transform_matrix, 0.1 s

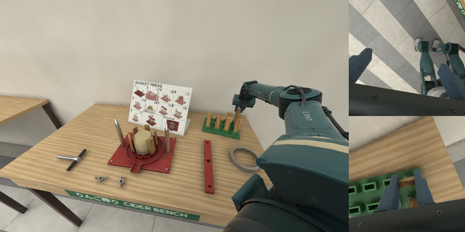R 432 -791 128, 26 -37 -89, -82 -57 0, 24. L 364 326 391, -1 -1 -100, -15 -99 1, 110. Base. Head -35 34. Camera 102 -51 551, 68 -48 -56, -58 -82 0
right matrix: 0.508 -0.823 0.255 0.432 -0.736 -0.568 -0.368 -0.791 0.448 -0.001 -0.894 0.128; gripper: 0.024
left matrix: 0.989 -0.147 -0.008 0.364 -0.147 -0.989 -0.008 0.326 -0.006 0.009 -1.000 0.391; gripper: 0.110
base: 0.000 0.000 0.000
head: -0.613 0.594

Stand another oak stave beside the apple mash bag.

right matrix: 0.507 -0.823 0.256 0.431 -0.736 -0.568 -0.368 -0.790 0.448 -0.001 -0.894 0.160; gripper: 0.012
left matrix: 0.989 -0.147 -0.008 0.363 -0.147 -0.989 -0.008 0.327 -0.006 0.009 -1.000 0.391
